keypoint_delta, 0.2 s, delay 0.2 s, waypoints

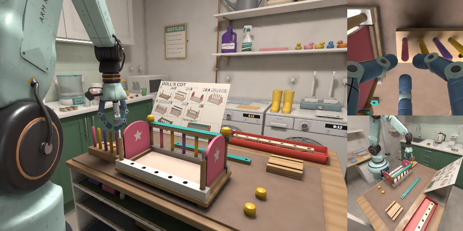R -209 202 680, 0 100 0, -44 0 90, 23, tips 0 -20 147, 17 10 147, -17 10 146. Base. Camera 354, 0 24 97, 100 1 0

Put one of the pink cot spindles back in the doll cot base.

R502514500494501510503500494t500506500i496497500m504498500 B499500500
